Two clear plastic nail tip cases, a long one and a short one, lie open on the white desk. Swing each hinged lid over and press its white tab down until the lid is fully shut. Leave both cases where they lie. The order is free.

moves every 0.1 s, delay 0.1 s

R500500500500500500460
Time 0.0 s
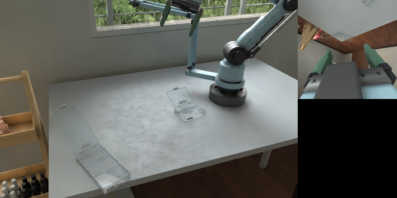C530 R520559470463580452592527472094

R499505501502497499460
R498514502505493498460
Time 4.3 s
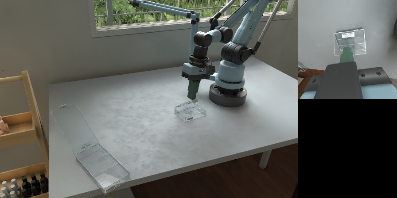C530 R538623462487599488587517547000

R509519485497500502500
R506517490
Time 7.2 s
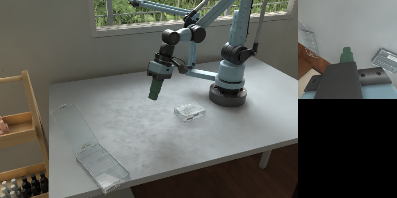C530 R497615451472593478549534581000

R441489493502477512500
R441490493502477512500
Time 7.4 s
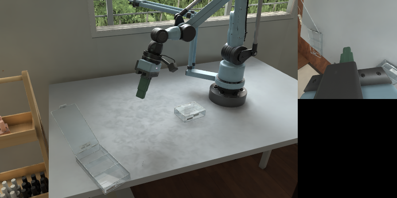C530 R486613450469592474534536587000

R440490493502476513500
R440491493503476514500
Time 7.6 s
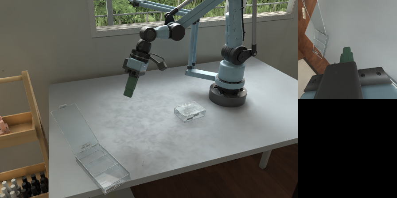C530 R475611448467590471518537591000

R441491493503476514500
R441492492503477515500
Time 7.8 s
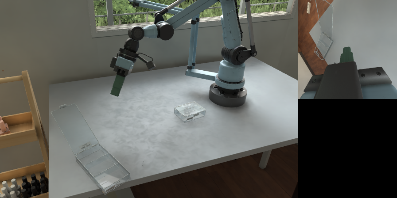C530 R464609447464587467500536593000

R440493492503477515500
R440495491504476515500
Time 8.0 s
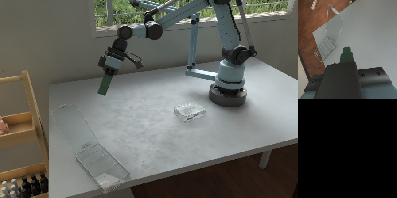C530 R453607446462585463483533593000

R441496491504476515500
R446498490504478514500
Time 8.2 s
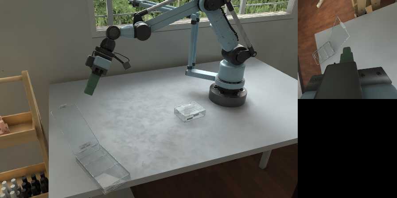C530 R441606444460582459466529590000

R452500491503481513500
R464503491503485510500
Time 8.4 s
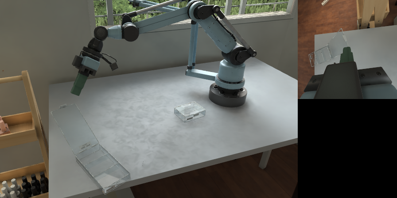C530 R431606443459580455451522584000

R475504493502489508500
R487504495
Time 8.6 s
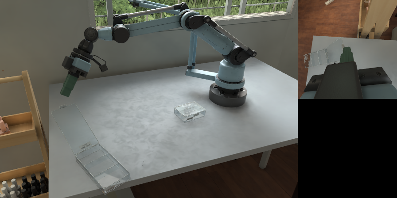C530 R423606441459578452441517579000

hold
hold
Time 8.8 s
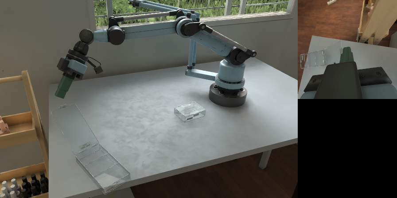C530 R420607440458577451436514576000

R501499499500500500500
hold
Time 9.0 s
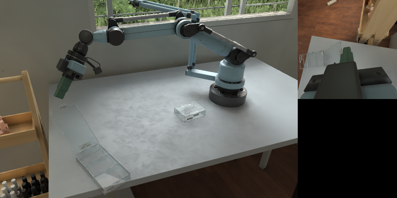C530 R420607440458577451436514576000

R501505500501500499500
R501516501502500498500
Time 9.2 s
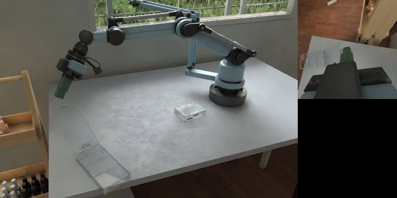C530 R420607440458577451436514576000

R502524500502500497500
R503527497502500496500
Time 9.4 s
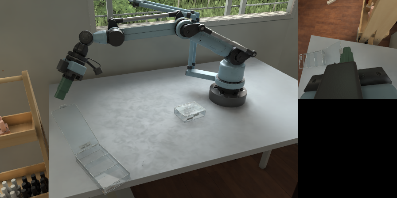C530 R420609440459578452437514576000

R504523496502499496500
R504518495502499497500
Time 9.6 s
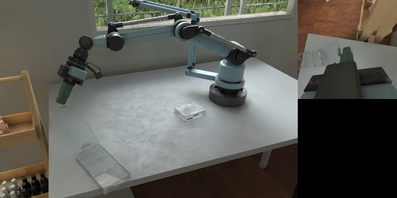C530 R421614440461579453437514576000

R505509495502499498500
R506498493
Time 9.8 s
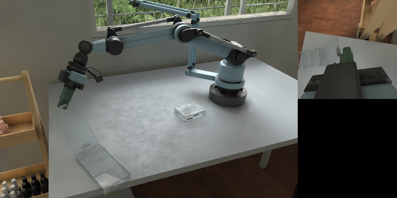C530 R421618439463580453437515576000

R507488492501500499500
R508481491
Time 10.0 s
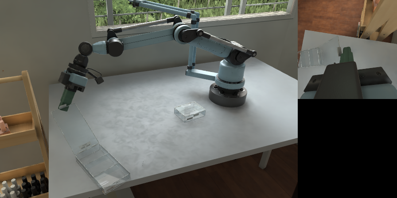C530 R422619438464581454436515576000

R510477488501500498500
R514472483
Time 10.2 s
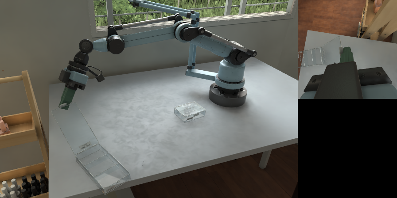C530 R424615436464582455437515576000

R518469477501500498500
R522468473501500498500
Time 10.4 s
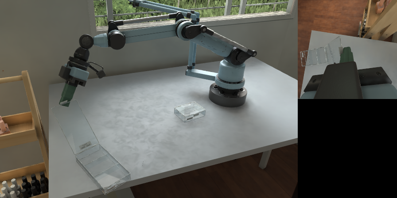C530 R426610433465582455437515576000

R526471468502499497500
R530474465502499497500
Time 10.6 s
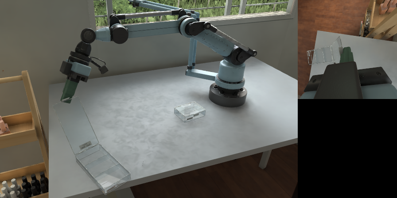C530 R430604428466583456437515576000

R531480463503499497500
R532486462503499497500
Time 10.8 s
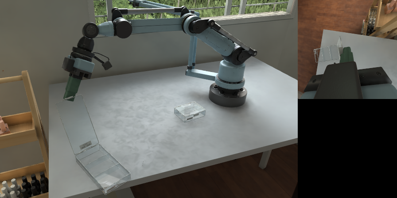C530 R435599422468584457437515576000

R533492460505499498500
R533497460506500499500
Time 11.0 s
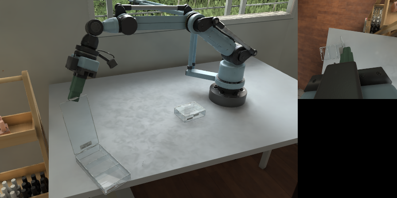C530 R441596415470586458437515576000

R533503460507500500500
R533509461507500499500
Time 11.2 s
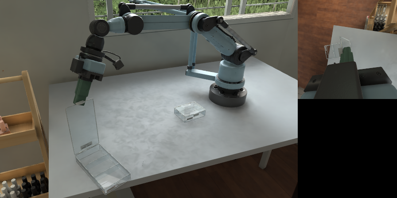C530 R448595407471588462436512576000

R532516462507499499500
R531521464506499499500
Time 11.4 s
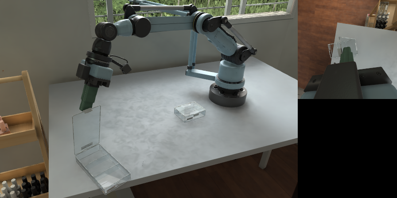C530 R454597400471589466437509577000

R529527465505499499500
R528531467
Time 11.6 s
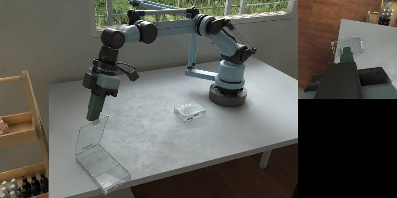C530 R459600393472591469436506577000

R525535470
R522539474500500499500
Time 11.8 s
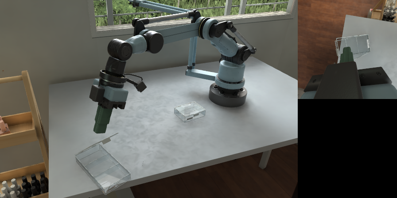C530 R465606387473592472436505577000

R518541479
R513540485499500499500
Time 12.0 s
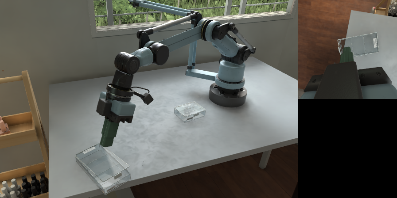C530 R469613381473592472436505577000

R509537490
R505531494
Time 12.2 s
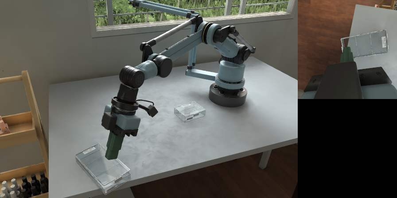C530 R472621378473592472436505577000

R503523496
R501516498
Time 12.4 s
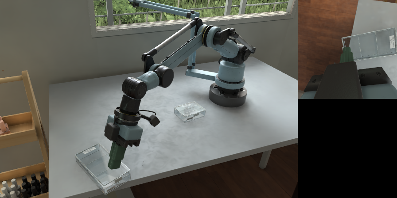C530 R473627377473592471436506577000

R501510499
R500506500
